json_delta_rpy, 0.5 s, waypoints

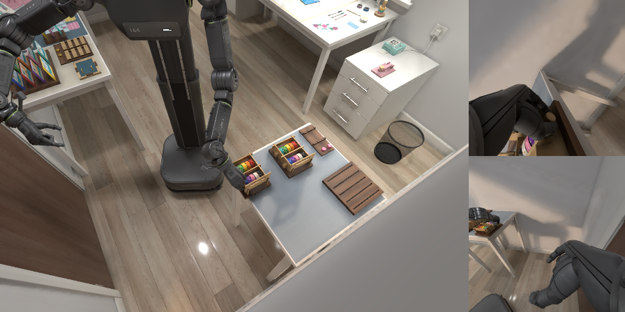R 425 -352 252, -35 53 -77, 92 35 -18, 39, tips 12 4 104, 12 74 105, 5 37 62, -8 34 56, -18 33 50. L 542 303 41, -7 40 -91, -88 -46 -14, 6, tips 13 -26 104, 13 -53 105, 6 -36 54, -8 -34 48, -18 -32 45. Base. Camera 997 252 986, -54 3 -84, 4 100 1

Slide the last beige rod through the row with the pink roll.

{"right": {"position": {"x": 0.2, "y": 0.1, "z": 0.0}, "rotation": {"roll": -0.1, "pitch": 0.0, "yaw": 0.0}, "grip": 0.49, "thumb": {"thumb_x": 0.0, "thumb_y": 0.1, "thumb_z": 0.0}, "index": {"index_x": 0.0, "index_y": 0.2, "index_z": 0.0}, "middle": {"middle_x": 0.0, "middle_y": 0.0, "middle_z": 0.1}, "ring": {"ring_x": 0.0, "ring_y": 0.1, "ring_z": -0.7}, "little": {"little_x": 0.2, "little_y": 0.0, "little_z": 0.1}}, "left": {"position": {"x": 0.0, "y": 0.0, "z": 0.1}, "grip": 0.15, "thumb": {"thumb_x": -0.3, "thumb_y": 4.6, "thumb_z": 0.3}, "index": {"index_x": -0.2, "index_y": -4.5, "index_z": 0.3}, "middle": {"middle_x": -0.1, "middle_y": 0.0, "middle_z": 0.7}, "ring": {"ring_x": -0.2, "ring_y": -0.3, "ring_z": 0.2}, "little": {"little_x": 0.5, "little_y": 0.0, "little_z": 0.4}}, "base": {"forward": 0.1, "left": 0.3, "turn_left": 0.0}}
